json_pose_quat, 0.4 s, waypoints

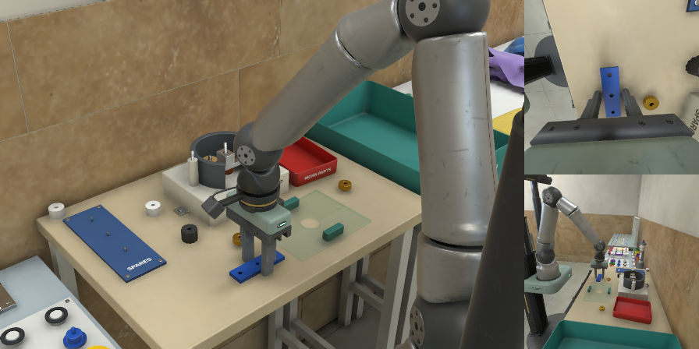R 413 4 14, 0 0 -100, 100 1 0, 39. Camera -239 576 710, 64 -57 -52, -66 -75 1
{"arm": {"position": [0.413, 0.004, 0.014], "rotation": [0.001, -0.704, -0.710, 0.002], "gripper": 0.039}}

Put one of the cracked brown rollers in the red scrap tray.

{"arm": {"position": [0.413, 0.004, 0.026]}}
